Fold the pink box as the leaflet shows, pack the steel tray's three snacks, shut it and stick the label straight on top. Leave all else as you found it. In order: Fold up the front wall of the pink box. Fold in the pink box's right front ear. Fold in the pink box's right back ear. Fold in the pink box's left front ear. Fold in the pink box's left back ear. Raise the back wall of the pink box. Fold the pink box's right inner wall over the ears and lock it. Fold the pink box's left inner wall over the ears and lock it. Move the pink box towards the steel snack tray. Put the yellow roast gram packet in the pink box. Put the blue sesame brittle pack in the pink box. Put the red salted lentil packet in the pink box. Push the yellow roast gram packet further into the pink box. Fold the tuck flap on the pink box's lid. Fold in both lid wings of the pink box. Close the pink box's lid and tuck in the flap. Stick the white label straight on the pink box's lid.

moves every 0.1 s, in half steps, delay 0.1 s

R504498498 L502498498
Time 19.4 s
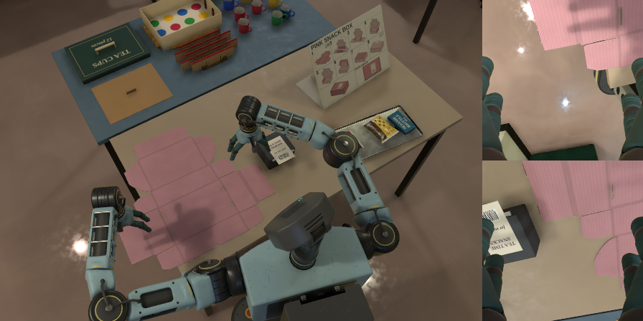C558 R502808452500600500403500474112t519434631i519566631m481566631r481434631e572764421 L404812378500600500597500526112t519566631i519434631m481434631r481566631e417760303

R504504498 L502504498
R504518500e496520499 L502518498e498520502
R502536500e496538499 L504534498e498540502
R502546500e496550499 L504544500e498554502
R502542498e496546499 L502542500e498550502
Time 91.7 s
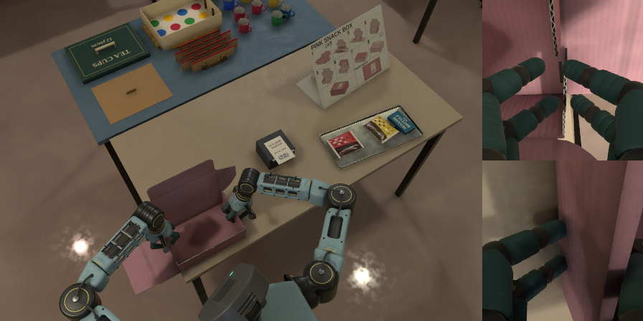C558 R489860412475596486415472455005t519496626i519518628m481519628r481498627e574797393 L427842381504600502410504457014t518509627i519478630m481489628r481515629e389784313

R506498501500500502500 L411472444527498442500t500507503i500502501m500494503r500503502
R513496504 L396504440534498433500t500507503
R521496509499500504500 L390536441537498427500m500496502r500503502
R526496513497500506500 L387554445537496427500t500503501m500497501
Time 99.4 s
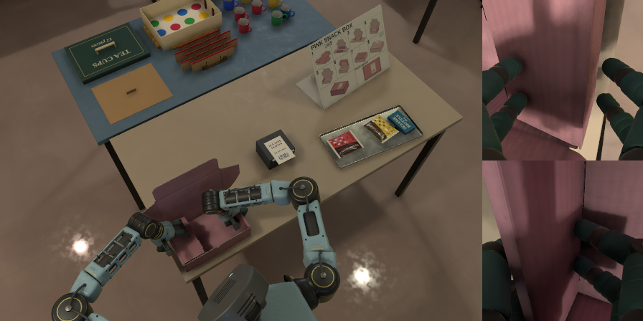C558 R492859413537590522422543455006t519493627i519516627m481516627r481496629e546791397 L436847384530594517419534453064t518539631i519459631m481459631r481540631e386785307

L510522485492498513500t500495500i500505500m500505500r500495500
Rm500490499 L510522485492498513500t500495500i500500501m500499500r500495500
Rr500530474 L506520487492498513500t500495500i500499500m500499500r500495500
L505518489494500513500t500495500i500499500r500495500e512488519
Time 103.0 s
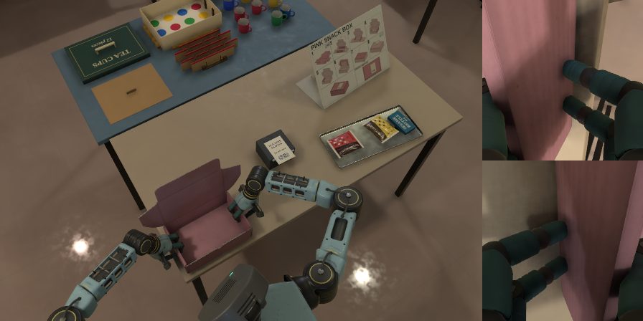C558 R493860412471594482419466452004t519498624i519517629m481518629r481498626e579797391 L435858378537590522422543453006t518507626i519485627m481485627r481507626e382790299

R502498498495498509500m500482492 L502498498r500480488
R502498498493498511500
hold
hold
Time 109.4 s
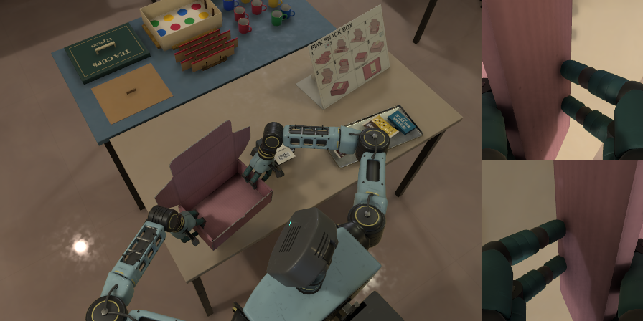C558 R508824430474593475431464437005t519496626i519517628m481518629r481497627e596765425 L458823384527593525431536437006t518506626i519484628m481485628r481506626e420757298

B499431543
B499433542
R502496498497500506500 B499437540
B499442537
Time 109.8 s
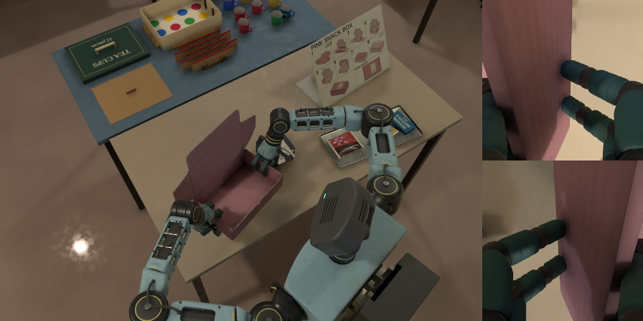C558 R515825443477593472440464429005t519496626i519517628m481518629r481497627e603765448 L471823391523593528439536429006t518506626i519484628m481485628r481506626e444757301

B499447534
Li500513495 B499453530
B499461525
B499469520
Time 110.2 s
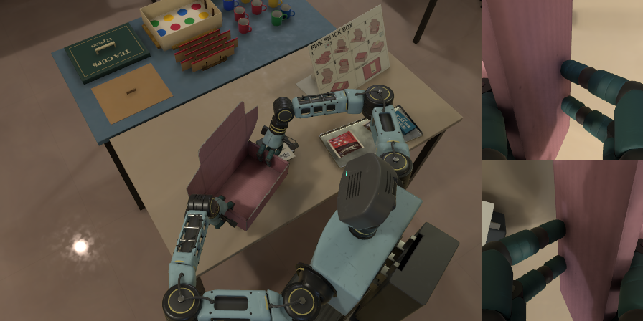C558 R520825453479593470447464424005t519496626i519517628m481518629r481497627e607766467 L480823397520593530446536424006t518506626i519484628m481485628r481506626e463757304

B499478514
B499487508
hold
hold
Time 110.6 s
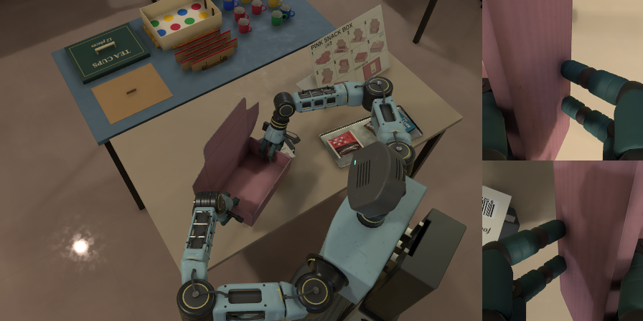C558 R521825457480593470450463422005t519496626i519517628m481518629r481497627e608765476 L484823399519593530449536422006t518506626i519484628m481485628r481506626e471757307

hold
Rm500485493
hold
hold
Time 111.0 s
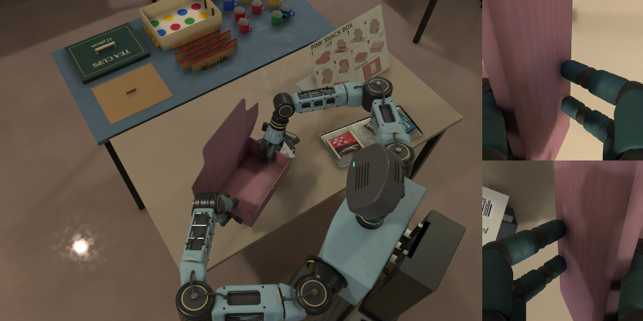C558 R521824456480593470449464422005t519496626i519517628m481518629r481497627e608765476 L483823399519593531449536422006t518506626i519484628m481485628r481506626e471757307

hold
hold
R478526489499502504500r500517490 L475526491
R455554479 L450554484500502500500
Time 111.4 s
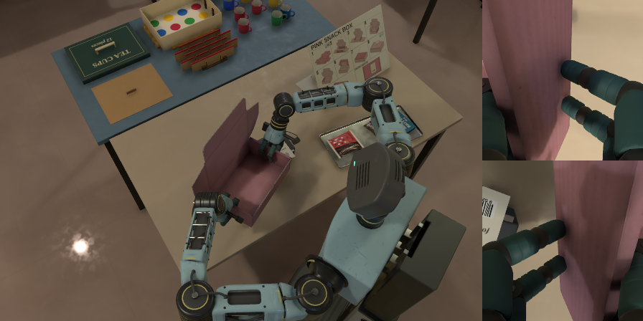C558 R521824456480593470449464422005t519496626i519517628m481518628r481497627e608765476 L483823399519593531449536422006t518506626i519484628m481485628r481506626e471757307

R436576474497504504500 L429578478500504500500
R430582470 L420586475500506500500m500513495
R432582470497504504500 L422586475
R438582471499504504500 L429584476500504500500
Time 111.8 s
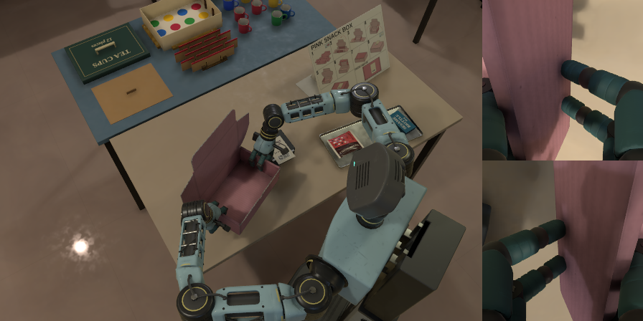C558 R510837452479593470448464423005t519496626i519517628m481518628r481497627e599770474 L471836396520593530447536423006t518506626i519484628m481485628r481506626e471762306

R451582476 L443584481500504502500e502538520
R462580483 L458582485e503536524
R478574489497502504500r500517491 L475576491e505534522
R491564493 L489566495e505532522
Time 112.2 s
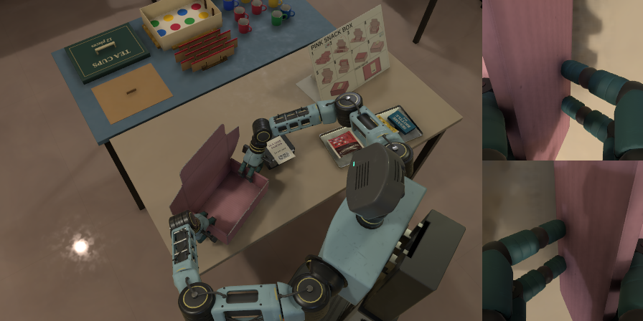C558 R502851449479593471446464424005t519496626i519517628m481518628r481497627e588777470 L462850393521593530446536424006t518506626i519484628m481485628r481506626e471769309

R500550498 L498550498e504526518
R502538500 L502538498e504520514
R502522500 L504522498e503512508
hold
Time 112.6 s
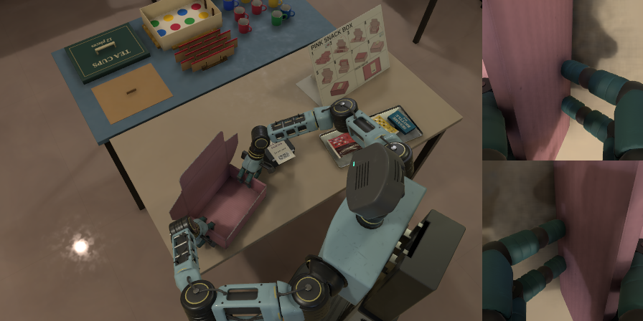C558 R501860448478593471446464424005t519496626i519517628m481518628r481497627e585782468 L461859393520593530446536424006t518506626i519484628m481485628r481506626e472773311

Rt500501500 L502504500
Lt500497499
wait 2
R502506500498500500500i500494498m500492497r500509496
R502504498t500499500i500499500m500500501r500499500
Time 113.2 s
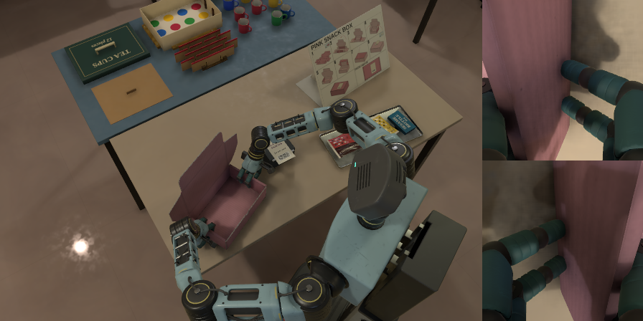C558 R501860448478593472446464424005t519496626i519517628m481518628r481497627e584782467 L461859393520593530446536424006t518506626i519484628m481485628r481506626e472774312

R502502498t500498500i500502500m500502500r500498500
R502496498500500502500t500496500i500504500m500504500r500496500
R503476494506500503500t500485503i500511501m500511501r500482502
R505450491516500502500t500479504i500515502m500514501r500477503e508464515
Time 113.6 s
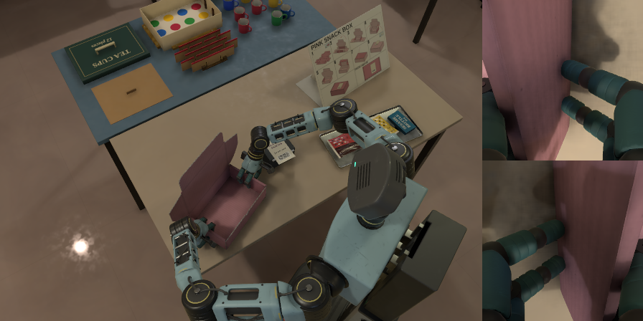C558 R501859448479594472446465424010t519494626i519520628m481521629r481495627e584782467 L461859393520593530446536424006t518506626i519484628m481485628r481506626e472774312

R510412487527498503500t500483504i500511502m500510502r500480503e509442521
R520386485534500500500i500503501m500502501r500490501e513430523
R540378495534500500500i500496501m500496501r500496501e529428525
R564386510530504496500
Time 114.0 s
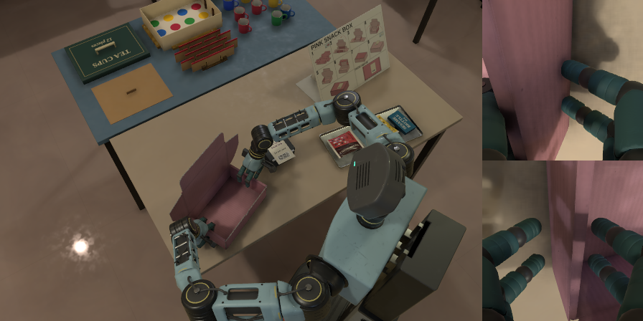C558 R502848447478596484446475420041t519474630i519532630m481532630r481474630e586774471 L461859393520593530446536424006t518506626i519484628m481485628r481506626e472774312

R595408533520506496500
R617430548509508493500 Lt500496498
R634454558503510492500
R642470561499510490500
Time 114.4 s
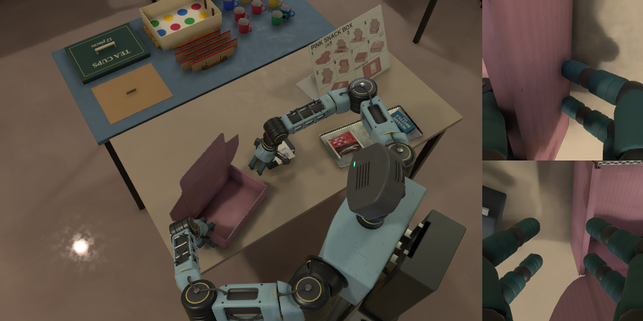C558 R515831451479598499444487419037t519474631i519527631m481528631r481473631e599764475 L461859393520593530446536424006t518506626i519484628m481485628r481506626e472774312

R646488561499510490500
R650500560499510490500
R652508560499510492500
R652510560499510492500 Lr500486492
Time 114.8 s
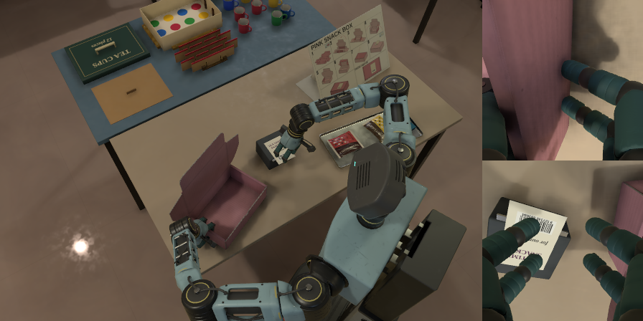C558 R539827461483598500438489422037t519474631i519527631m481527631r481473631e624762474 L461859393520593530446536424005t518506626i519484628m481485628r481506626e472774312

R652512560499510490500
R652512560499510490500
R652512558499510490500e609492422 Lm500513494e500504504
R652512560499512492500
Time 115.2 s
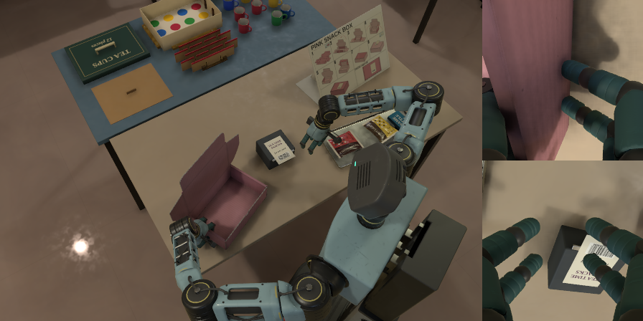C558 R565829472486599500434491426037t519474631i519527631m481527631r481473631e647760465 L461859393520593530446536424005t518506626i519484628m481485628r481506626e472774312

R652512558499512492500
R652512560501512490500
R652510560501510490500e556490427
R652510560501510490500e546492432
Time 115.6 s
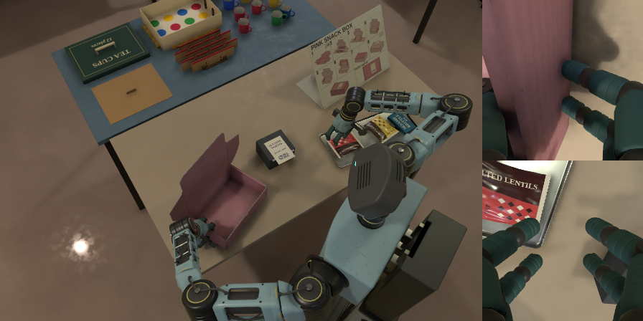C558 R590831482490599500429493430037t519474631i519527631m481527631r481473631e663758450 L461859393520593529446536424005t518506626i519484628m481485628r481506626e472774312

R654510558499510492500e537494439
R654512558499510492500e528496450
R654510560499512492500
R652510560501510490500
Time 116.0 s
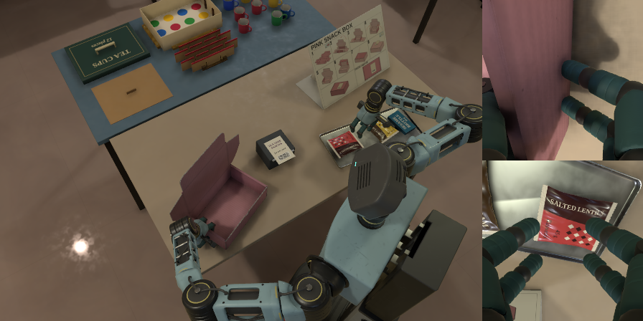C558 R615833492494600500424495435037t519474631i519527631m481527631r481473631e670757439 L461859393520593529446536424005t518506626i519484628m481485628r481505626e472774312

R654510560501512490500
R646510557501510492500e503504494
R606506539501508494500
hold
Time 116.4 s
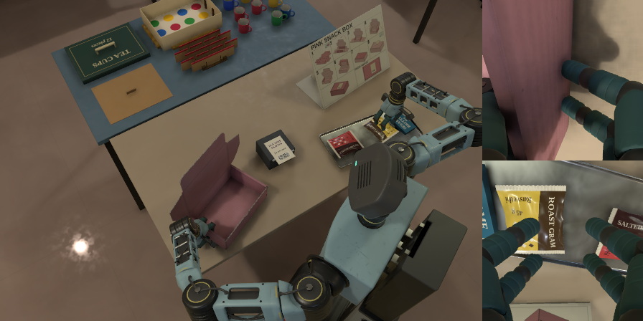C558 R641835502498600500420498440037t519474631i519527631m481527631r481473631e672757436 L461859393520593529446536424005t518506626i519484628m481485628r481505626e472774312

hold
hold
R502498498
hold
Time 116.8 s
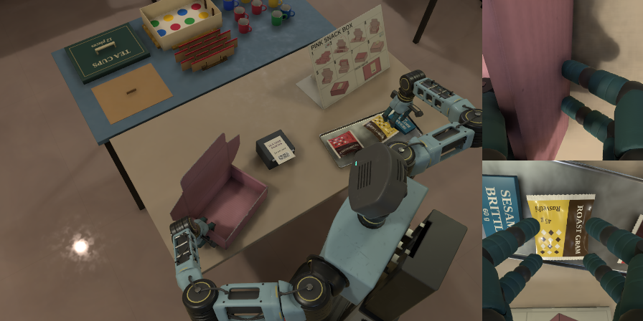C558 R647836505500600500419500441037t519474631i519527631m481527631r481473631e672757436 L461859393520593529446536424005t518506626i519484628m481485628r481505625e472774312

R497514506
R485542524
R478568535
R475584539500502500500
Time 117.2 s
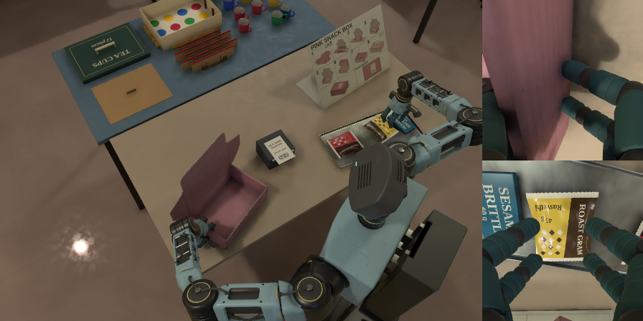C558 R646840507500600500419500441037t519474631i519527631m481527631r481473631e671758438 L461859393520593529446536424005t518506626i519484628m481485628r481505625e472774312

R480584533
R487576522
R491562511
R496548502
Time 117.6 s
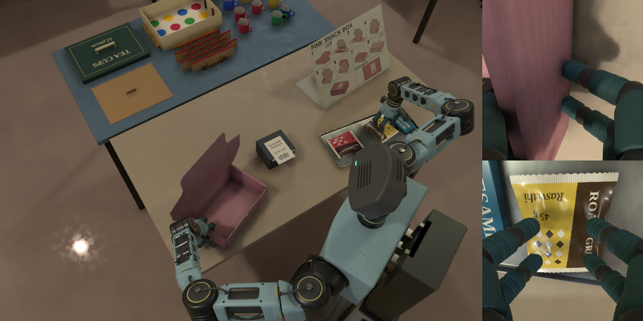C558 R643854513500600499419499442037t519474631i519527631m481527631r481473631e664761448 L461859393520593529446536424005t518506626i519484628m481485628r481505625e472774312

R498532500
hold
R500506498
hold
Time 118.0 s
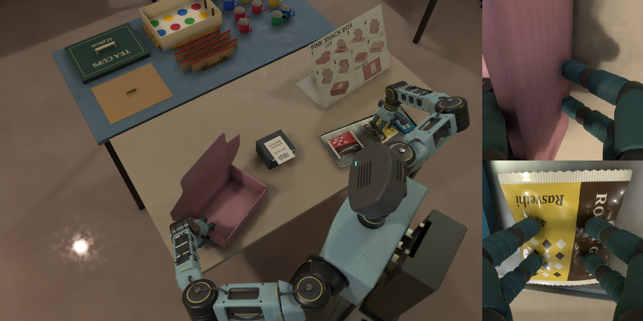C558 R643859513500600500419500442037t519474631i519527631m481527631r481473631e661762452 L461859393520593529446536424005t518506626i519484628m481485628r481505625e472774312

Rt499499501i500501500
hold
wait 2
Rt500505500i500496500m500495500r500505500
hold
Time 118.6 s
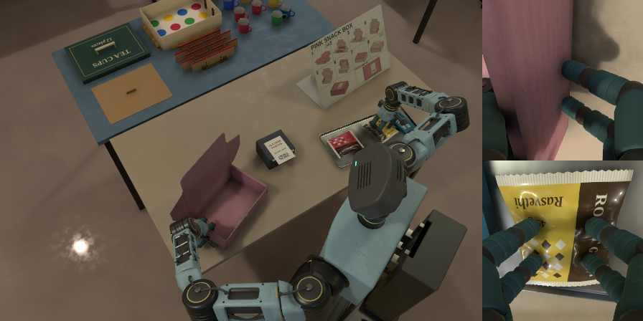C558 R643860513500600500419500442037t518473631i519527631m481527631r481473631e661762452 L461859393520593529446536424005t518506626i519484628m481485628r481505625e472774312

Rt500506500i500496500
Rt500506500i500496500m500495500r500505500
Rt500506500i500496500m500495500r500505500
Rt501506499i500495500m500495500r500505500
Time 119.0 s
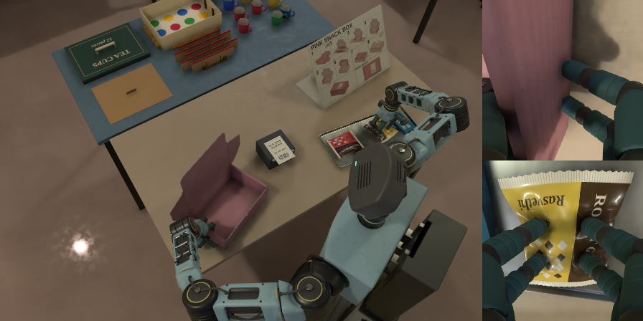C558 R643860513500600500419500442027t518480632i519523631m481524631r481477631e661762452 L461859393520593529446536424005t518506626i519484628m481485628r481505625e472774312

Rt501506499i500495500m500495500r500505500
Rt500506500i500495500m500494500r500506500
Rt500505500i500495500r500506500
Rt500506500i500494500m500494500r500506500
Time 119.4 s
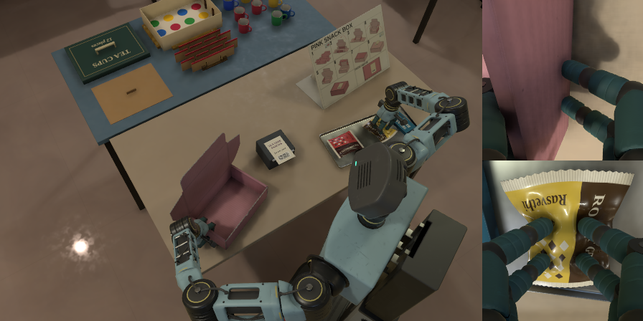C558 R643860513500600500419500442019t519485632i519520632m481520632r481481632e661762452 L461859393520593529446536424005t518506626i519484628m481485628r481505625e472774312

Rt500507499i500494499m500493499r500507499
Rt500507499i500493499m500493499r500507499
Rt500507499i500493499m500493499r500507499
Rt500506499i500493499m500493499r500507499
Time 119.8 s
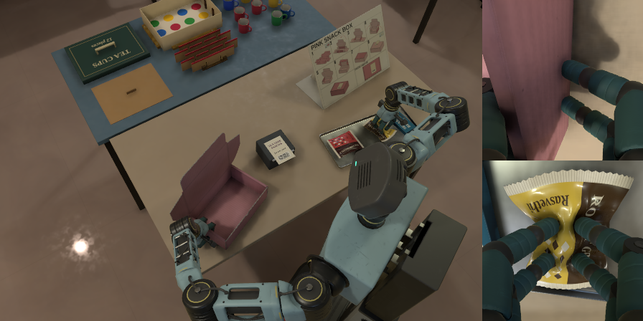C558 R643860513500600500419500442011t519490632i519517632m481516632r481485632e661762452 L461859393520593529446536424005t518506626i519484628m481485628r481505625e472774312

Rt500506499i500493499m500493499r500507499
Rt500507499i500493499m500493499r500507499
Ri500493499m500493499r500507499
Rt500503499i500492499m500493499r500507499
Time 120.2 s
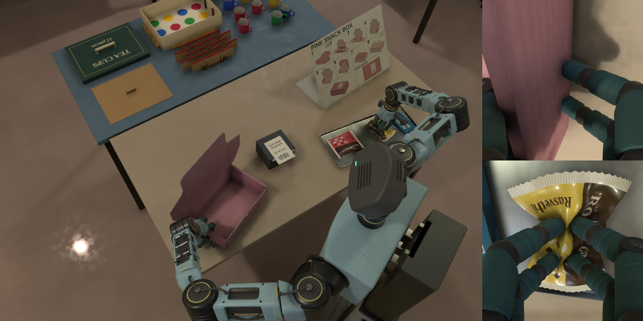C558 R643859513500600500419500442004t519494632i519515632m481512632r481489632e661762452 L461859393520593529446536424005t518506626i519484628m481485628r481505625e472774312

Rt500501499i500497499m500492499r500507499
Rm500494499r500507499
Rt500503499i500494498m500495498r500504498
Rt500508497i500487495m500489495r500510495 Li500512496
Rt500511494i500481492m500483491r500516491
Rt500513493i500479490m500480489r500519490
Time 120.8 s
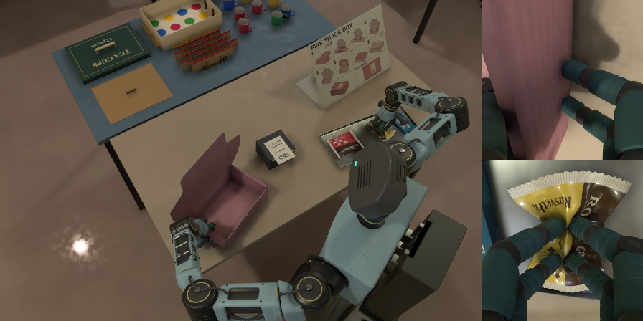C558 R643859513500600500419500442002t519495632i519513632m481510633r481492632e661762452 L461859393520593529446536424005t518506626i519484628m481485628r481505625e472774312

Rt500512494m500481490
Ri500480491
hold
hold
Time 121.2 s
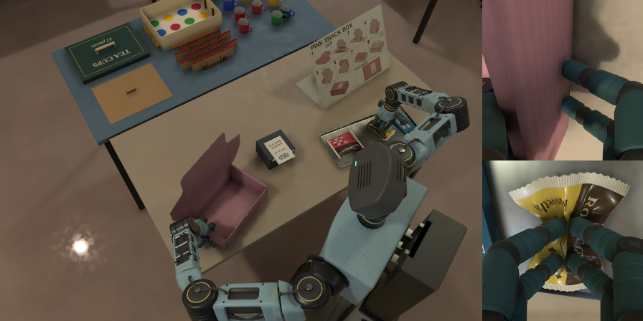C558 R643859513500600500419500442001t518496631i519513632m481510632r481493631e661762452 L461859393520593529446536424005t518506626i519484628m481484628r481505625e472774312

hold
hold
hold
hold
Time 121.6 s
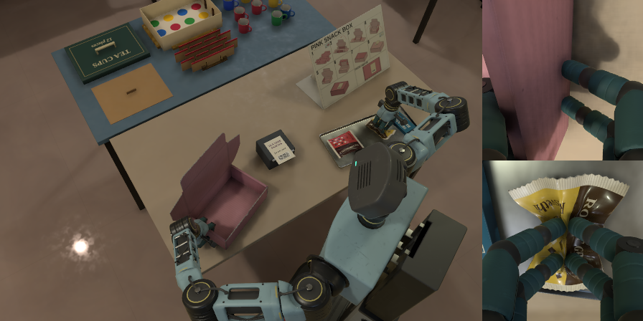C558 R643859513500600500419500442001t518495631i519512632m481510632r481493631e661762452 L461859393520593529446536424005t518506626i519484628m481484628r481505625e472774312

hold
hold
hold
hold
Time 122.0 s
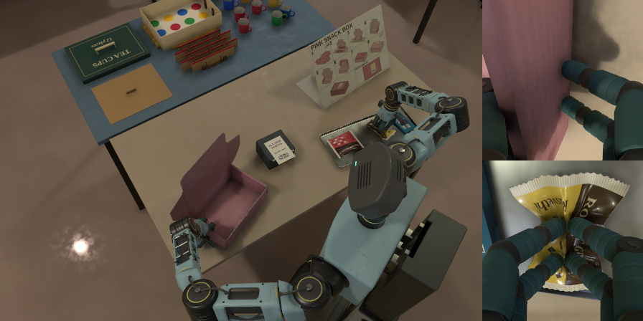C558 R643859513500600500419500442001t518495631i519512632m481509632r481493631e661762452 L461859393520593529446536424005t518506626i519484628m481484628r481505625e472774312

hold
hold
R500478498
R502454498e518500480
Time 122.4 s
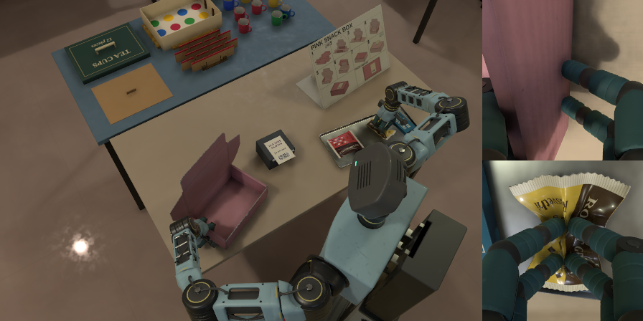C558 R643859513500600500419500442001t518495632i519512632m481509632r481493631e661762452 L461859393520593529446536424005t518506626i519484628m481484628r481505625e472774312

R502426498
R500408498
R498392498
R500388498
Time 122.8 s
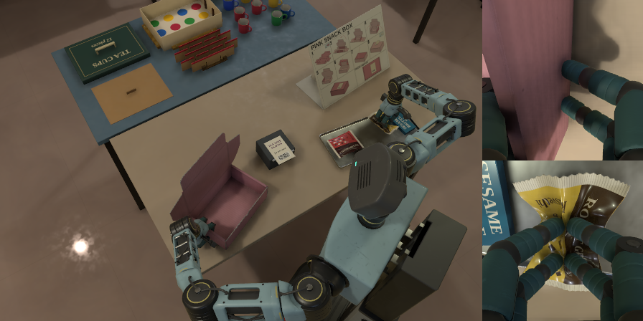C558 R643847513500600500419500442001t518494632i519511631m481509632r481493631e665761447 L461859393520593529446536424005t518506626i519484628m481485628r481505625e472774312

R500416498
R500454498
R500484498
hold
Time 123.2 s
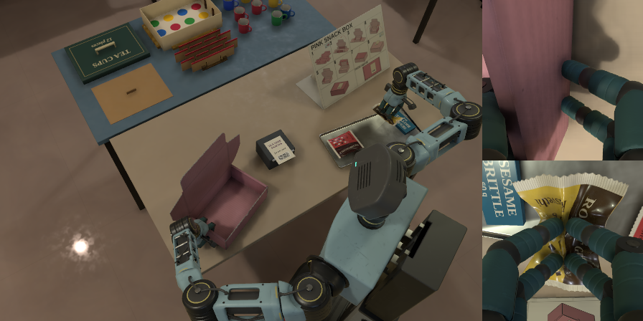C558 R643835513500600500419500442001t518493632i519510631m481509632r481493631e667758443 L461859393520593529446536424005t518506626i519484628m481484628r481505625e472774312

hold
hold
hold
hold
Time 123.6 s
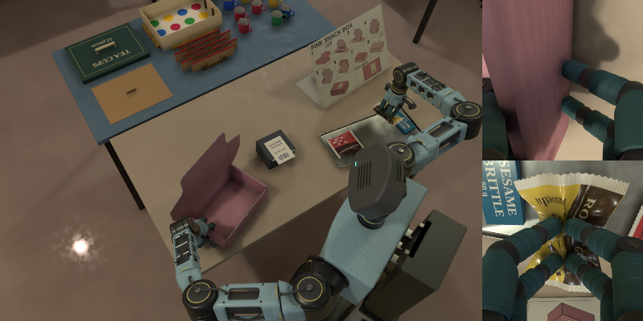C558 R643835513500600500419500442001t519492633i519509630m481509632r481493631e667758443 L461859393520593529446536424005t518506626i519484628m481484628r481505625e472774312

hold
hold
Ri500485494
hold
